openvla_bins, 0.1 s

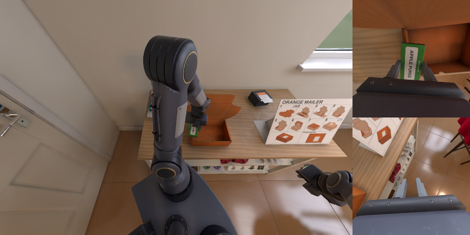R 515 247 466, 41 33 85, 50 69 -52, 24. L 107 63 712, -1 60 80, 98 17 -11, 55. Base. Head 57 53. Camera 727, 0 -60 -80

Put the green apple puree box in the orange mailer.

128 128 128 128 128 128 57 149 128 129 127 124 122 105 128 128 128 128 128
